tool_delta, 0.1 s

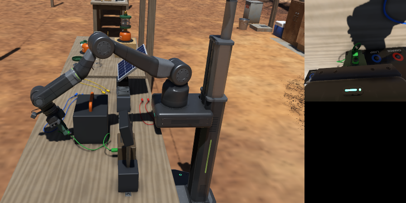R -383 814 1240, 46 89 5, -12 0 99, 17. Base. Camera 864, 3 45 89, 100 -6 0

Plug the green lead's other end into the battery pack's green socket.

R497503496500500500492 B500500500
